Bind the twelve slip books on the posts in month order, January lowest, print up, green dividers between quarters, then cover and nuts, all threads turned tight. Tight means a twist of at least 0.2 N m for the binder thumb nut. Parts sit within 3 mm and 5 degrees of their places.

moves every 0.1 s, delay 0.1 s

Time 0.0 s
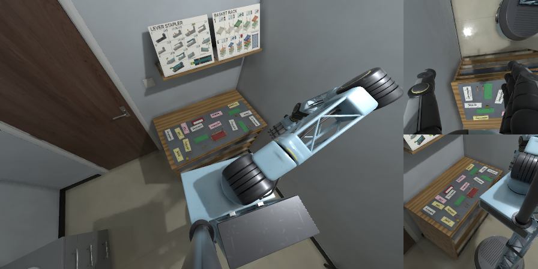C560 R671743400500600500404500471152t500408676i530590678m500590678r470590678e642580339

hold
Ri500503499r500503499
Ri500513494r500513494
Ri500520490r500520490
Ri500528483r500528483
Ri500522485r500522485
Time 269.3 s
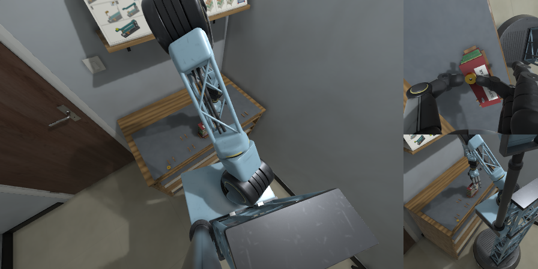C560 R521696401501600500517500401024t500474658i530598675m500521659r470601674e489532343

R501500500500458500500r500519486
R500500500500449500500i500514490r500516487
R500500500499446500500i500509493
R500500500499445500500t500501500i500506495r500508493
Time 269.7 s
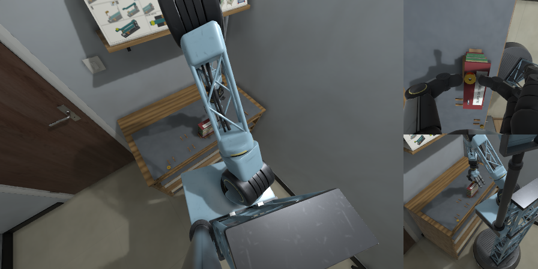C560 R521696401501600500575500434031t500471658i530620661m500526660r470617664e501528346

R500500501500445501500i500503497r500507494
R501500501500445501500
R501500501499446500500
R499500501499446500500
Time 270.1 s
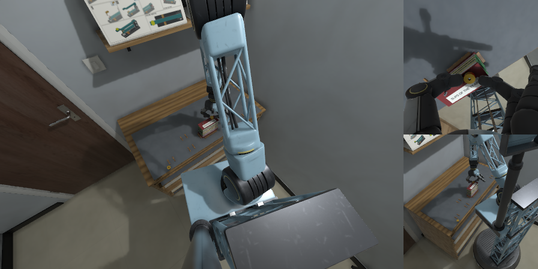C560 R521696401500600500600500500030t500472657i530624657m500526660r470622660e510525348

R499499501500445500500r500502498e530496505
R500499500500445501500
R500500500499446501500r500502498
R499501500499446500500
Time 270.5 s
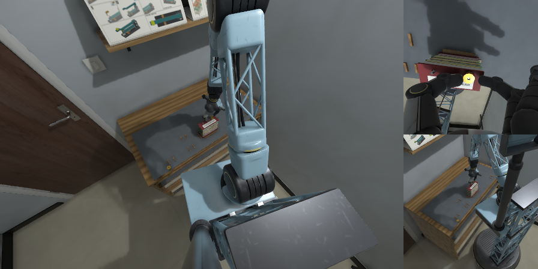C560 R520696402500600500560500580030t500472657i530624657m500526660r470622659e524524351

R499500500500445500500r500503497
R499500500500445501500
R500500500500446501500
R499500500500446500500
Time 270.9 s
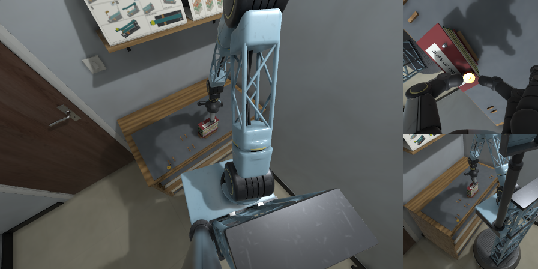C560 R520696402500600500493500600030t500472657i530624657m500526660r470622659e532524352

R499500499499445500500
R499500499499445500500
R500500500500446501500
R500500500500453501500t500503500m500497500r500503497
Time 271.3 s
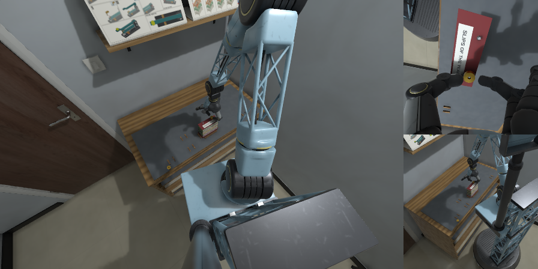C560 R520696402501600500422501562030t500472657i530625657m500526660r470622659e542524354

R500500499500465500500t500507500m500494500
R500500500500479500500t500506500m500490500
Rt500503500m500496500r500503497
R500500500500499500500t500498500m500495500
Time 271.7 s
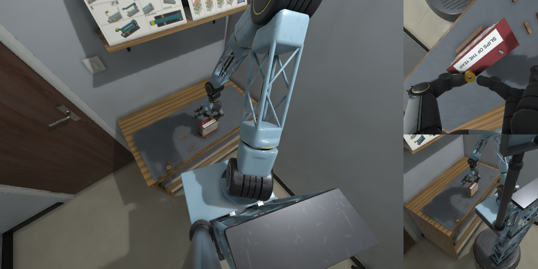C560 R520696401500600500401500512021t500476658i530625657m500520660r470622660e550526355

Rt500499499i500499501m500499499r500503497
Rt500501499i500495504m500496498r500501499
R500500500500507500500t500502499i500493506r500498501
R500500500500518500500t500503499i500493506m500495498r500497502
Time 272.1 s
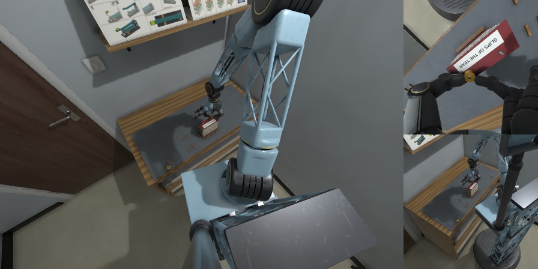C560 R520696402500600500401500511019t500476657i530623658m500518659r470621661e550526355

R500500500500531500500t500504499i500493506r500497502
R500500500500544500500i500492506m500494498r500498501
R500500500500552500500t500505498i500492506m500493497r500499501
R500501500500554500500t500506498i500492505m500492497r500499500
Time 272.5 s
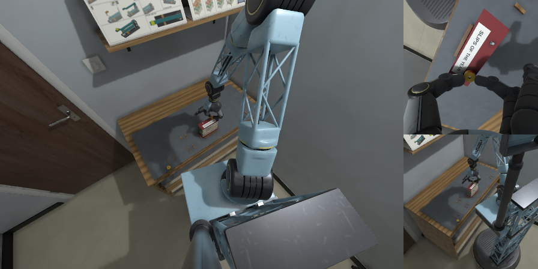C560 R520696402500600500414500552018t500476658i530614665m500518660r470611668e544525354

R500501500500554500500i500492505r500500499
R500501500500554500500i500492504r500499501
R500501500500555499500i500492504r500493504
R500501500500555499500i500493504r500492505
